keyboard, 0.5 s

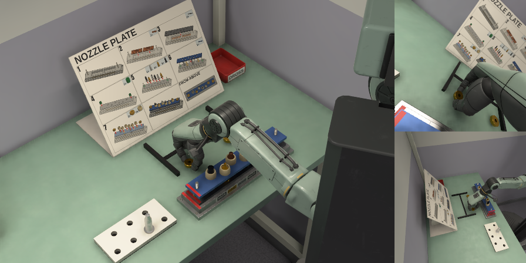R -45 1215 1128, 0 100 0, -66 0 75, 11, tips 19 35 148, 21 76 150, 9 54 76, -14 51 67. Base. Camera 1235, -1 70 71, 100 2 0

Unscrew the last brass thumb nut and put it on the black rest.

> s1 z5 thumb 0 -8 1 index -1 8 1
